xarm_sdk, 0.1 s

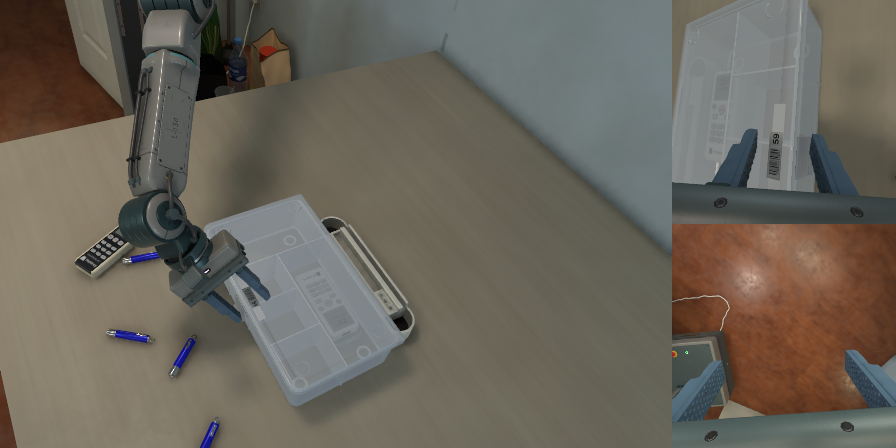R 524 -713 1173, 0 0 -100, 0 -100 0, 110. L 657 579 834, -6 65 -76, 59 -59 -56, 48. Camera 1099 731 1566, -67 -6 -74, -25 96 14
right.set_servo_cartesian([523.6, -713.3, 1173.2, -179.8, -0.1, 0.0])
right.set_gripper_position(850)
left.set_servo_cartesian([656.8, 579.5, 833.6, -143.6, -20.3, 30.7])
left.set_gripper_position(369)

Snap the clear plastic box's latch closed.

right.set_servo_cartesian([526.8, -709.8, 1174.0, -179.9, 0.1, 0.0])
left.set_servo_cartesian([652.5, 582.2, 821.6, -145.9, -19.9, 31.5])
left.set_gripper_position(446)
